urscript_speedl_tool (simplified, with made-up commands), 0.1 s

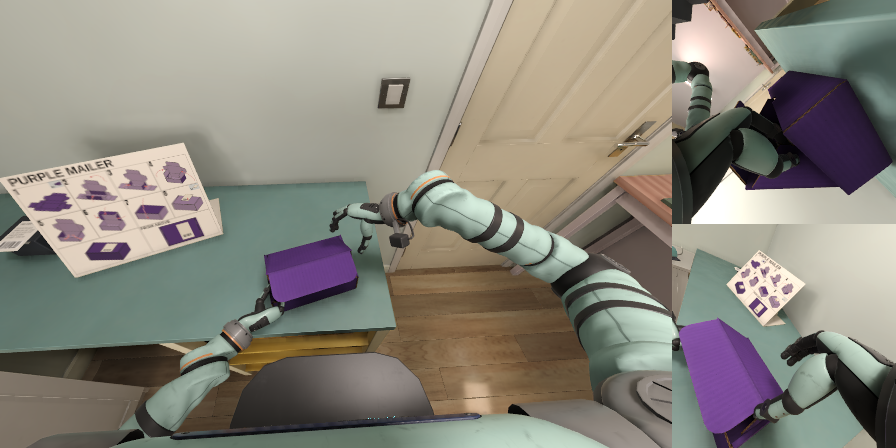R 26 402 290, -30 94 -14, -74 -14 65, 64, tips 12 1 105, 18 78 105, 4 77 105. L -153 528 234, -5 13 99, -100 0 -5, 0, tips 13 -32 104, 19 -42 104, 2 -42 105. Base. Head -3 49. Camera 622, 0 77 63, 100 0 0

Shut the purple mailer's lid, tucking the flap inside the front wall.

right: speedl(in_tool([0.120, 0.083, 0.173, 0.26, 0.57, 0.58]), a=5)
right: rq_move(49)
right: set_thumb([0.000, 0.000, 0.000])
right: set_index([0.000, 0.000, 0.000])
right: set_middle([0.000, 0.000, 0.000])
left: speedl(in_tool([0.000, 0.000, 0.000, 0.00, 0.00, 0.00]), a=5)
left: rq_move(255)
left: set_thumb([0.000, 0.000, 0.000])
left: set_index([0.000, 0.000, 0.000])
left: set_middle([0.000, 0.000, 0.000])
set_base([0.000, 0.000, 0.00])
set_head([0.00, 0.00])
